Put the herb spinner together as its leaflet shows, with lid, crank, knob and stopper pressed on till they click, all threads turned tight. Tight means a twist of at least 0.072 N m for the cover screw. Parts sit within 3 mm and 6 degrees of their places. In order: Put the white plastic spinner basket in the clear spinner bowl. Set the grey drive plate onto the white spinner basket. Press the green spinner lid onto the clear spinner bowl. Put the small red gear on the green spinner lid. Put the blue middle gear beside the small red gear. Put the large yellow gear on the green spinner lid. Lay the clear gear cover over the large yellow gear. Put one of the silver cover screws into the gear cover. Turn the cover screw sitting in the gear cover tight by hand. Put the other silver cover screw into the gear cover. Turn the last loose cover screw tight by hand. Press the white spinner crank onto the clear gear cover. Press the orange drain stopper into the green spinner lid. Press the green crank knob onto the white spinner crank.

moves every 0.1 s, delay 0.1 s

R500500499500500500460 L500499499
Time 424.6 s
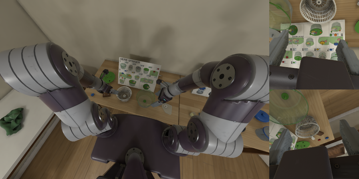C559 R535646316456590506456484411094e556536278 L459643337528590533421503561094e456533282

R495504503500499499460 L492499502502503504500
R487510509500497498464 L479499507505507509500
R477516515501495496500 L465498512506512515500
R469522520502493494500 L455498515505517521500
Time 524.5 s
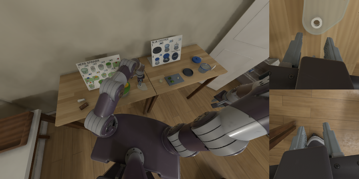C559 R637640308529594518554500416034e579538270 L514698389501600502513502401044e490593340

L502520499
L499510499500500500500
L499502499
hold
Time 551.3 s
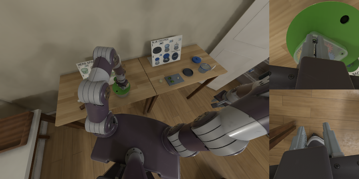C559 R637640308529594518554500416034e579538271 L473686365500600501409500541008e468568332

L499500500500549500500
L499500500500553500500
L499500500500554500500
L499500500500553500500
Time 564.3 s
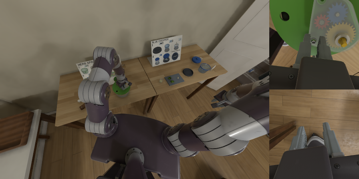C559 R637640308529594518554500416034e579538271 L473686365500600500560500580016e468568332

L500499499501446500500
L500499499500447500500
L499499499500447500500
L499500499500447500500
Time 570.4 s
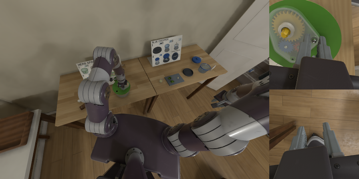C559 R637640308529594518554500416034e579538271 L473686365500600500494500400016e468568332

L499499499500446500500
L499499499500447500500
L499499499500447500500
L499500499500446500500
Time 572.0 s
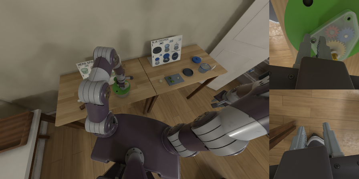C559 R637640308529594518554500416034e579538271 L473686365500600500488500599016e468568332

hold
hold
L500499499500501500484
hold
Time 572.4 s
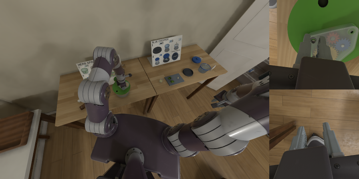C559 R637640308529594518554500416034e579538271 L473686365500600501462499592016e468568332

hold
hold
hold
hold
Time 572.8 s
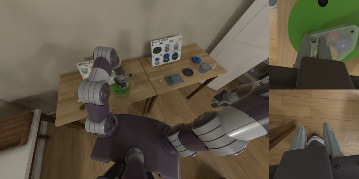C559 R637640308529594518554500416034e579538271 L473686365500600500462499593008e468568332

L499500500500503500500
L499500500500522500500
L499500500500544500500
L499500500500553500500
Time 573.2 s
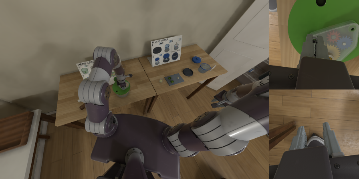C559 R637640308529594518554500416034e579538271 L473686365500600500476500597008e468568332

L499500500500553499500
L499500500500554499500
L499500500500555500500
L499500500500554500500
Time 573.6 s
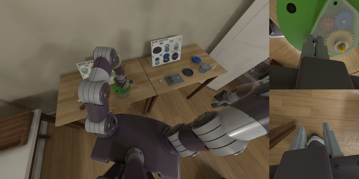C559 R637640308529594518554500416034e579538271 L473686365500600500554499584008e468568332

L499500500500554500500
L499500500501554500500
L499500500501554500500
L499500500500554500500
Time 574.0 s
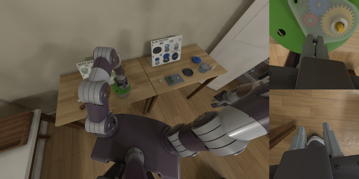C559 R637640308529594518554500416034e579538271 L473686365500600500596500527008e468568332

L499500500500554500500
L499500500500554500500
L499499499500485500500
L499499499500462500500
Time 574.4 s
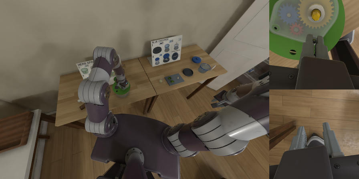C559 R637640308529594518554500416034e579538271 L473686365500600500579500438008e467568332

hold
hold
hold
L499499499500500500510
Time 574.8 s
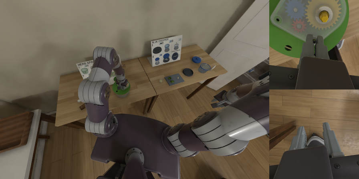C559 R637640308529594518554500416034e579538271 L473686365500600500595500468007e468568332

L499500499500500500507
L499501498
L499502498
hold
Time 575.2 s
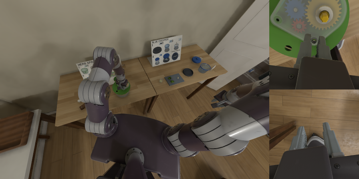C559 R637640308529594518554500416034e579538271 L473686365500600501595500468014e468568332

hold
L499501498500500500500
L499501498500500500486
hold
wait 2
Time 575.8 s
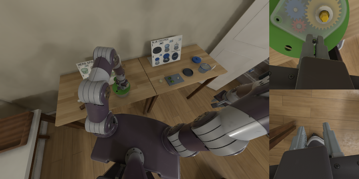C559 R637640308529594518554500416034e579538271 L473686365500600501595500468008e468568332

L499501498500503500500
L499501498500520500500
L499501498500538500500
L499501498500545500500
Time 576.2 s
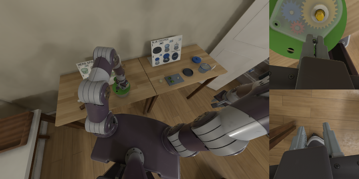C559 R637640308529594518554500416034e579538271 L473686365500600501586500448008e468568332

L499501499500546500500
L499501499500547500500
L500501499500543500500
L500501499500527500500
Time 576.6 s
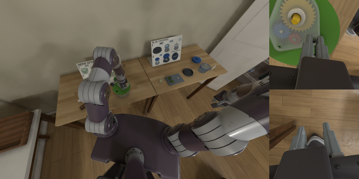C559 R637640308529594518554500416034e579538271 L473686365500600501533501406008e468568332

L500501498500510500500
hold
hold
L499499499500500500500
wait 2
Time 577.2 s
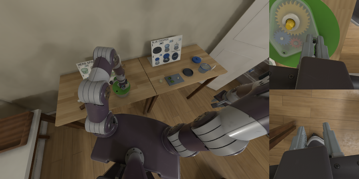C559 R637640308529594518554500416034e579538271 L473686365500600501518501402008e468568332

hold
L499499499500500500510
hold
hold
hold
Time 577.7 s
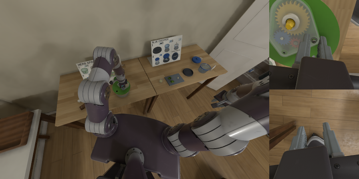C559 R637640308529594518554500416034e579538271 L473686365500600501518501402018e468568332

L499495499
L498485499
L492480496500498500506
L479483490500492500500
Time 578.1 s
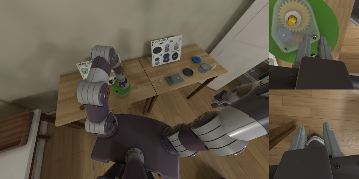C559 R637640308529594518554500416034e579538270 L472682365500600501518501402024e467566330

L467491487500487500500
L456501483499484500500
L450508481499482500500
L448511481500482500500
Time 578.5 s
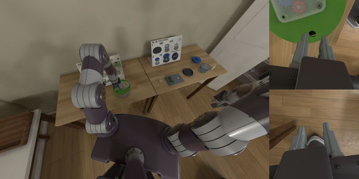C559 R637640308529594518554500416034e579538271 L456680359500600501538501408024e459561327

L449511481500482500500
L449510480500481501500
L449510479500482501500
L449510479499482501500
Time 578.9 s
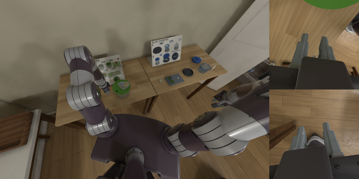C559 R637640308529594518554500416034e579538271 L434685351501600501562500422024e444563325

L448510480499482501500
L449510481500482501500
L449511480500482502500
L448510480500483502500
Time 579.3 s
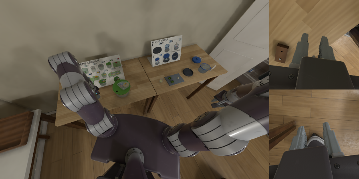C559 R637640308529594518554500416034e579538271 L412689343501600501581500441024e428567321

L448510481500483501500
L449511480499483501500
L449511480499484501500
L449510481500484501500
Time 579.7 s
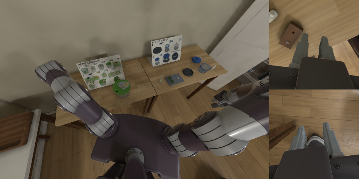C559 R637640308529594518554500416034e580538271 L389694335501600501593499464024e413574315

L453512482500485501500
L464518486499488501500
L476522491500492502500
L488522495500496502500
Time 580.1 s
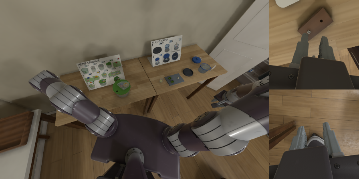C559 R637640308529594518554500416034e580538271 L371701328501600501599499483024e402583309

L496518498
L500510499
L501502499
hold
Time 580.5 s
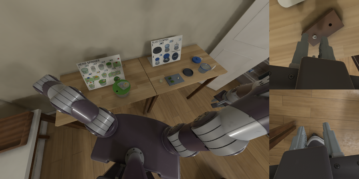C559 R637640308529594518554500416034e580538271 L369708327500600500599500485024e399590309

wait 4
L501499499
hold
hold
L501504499500493500500
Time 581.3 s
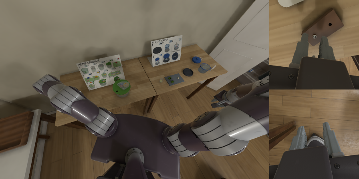C559 R637640308529594518554500416034e580538271 L369707327499600500599501485024e399590309

L502508499500488500500
L501510499500489500500
L501511499500493500500
L501506499500497500500
